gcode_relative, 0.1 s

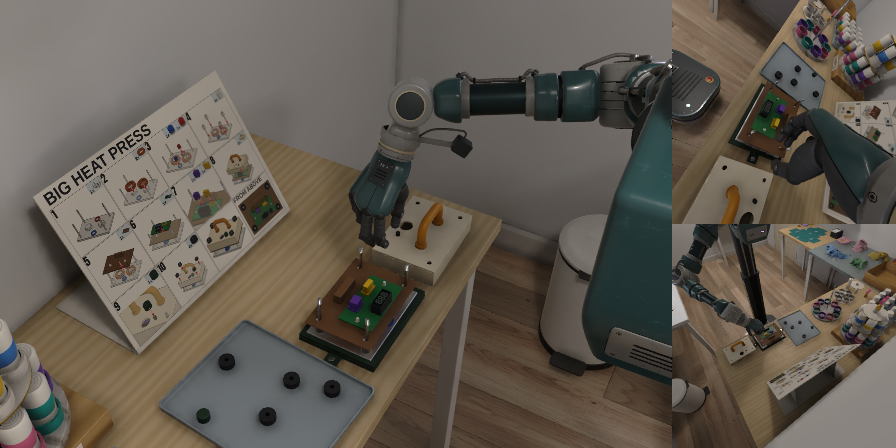R 469 -281 127, 0 -19 -98, 16 97 -18, 28, tips 15 25 124, 24 68 125, 6 68 125, -10 40 66, -21 39 60. Base. Camera 73 631 1024, 35 -66 -66, -88 -47 -1

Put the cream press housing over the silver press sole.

G91 G1 X-1.5 Y-5.1 Z0.0 A-0.3 B0.6 C4.1 S27.6
